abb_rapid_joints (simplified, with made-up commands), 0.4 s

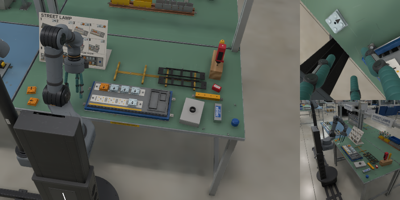R joints -35 40 10 130 -22 71 63, 342 66 109, -35 0 -94, 93 6 -35, 63. Torso joints 687. Base. Camera -782 -449 1453, 65 6 -76, 14 -99 3
MoveAbsJ [-35.1,40.2,9.8,130.4,-22.0,71.2,63.1], v10, fine, tool0;
g_MoveTo 63.5;
Set_torso [687.5];
Set_base [0.0,0.0,0.0];

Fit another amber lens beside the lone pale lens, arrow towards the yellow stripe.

MoveAbsJ [-41.4,32.5,12.1,127.7,-15.7,72.9,54.1], v300, fine, tool0;
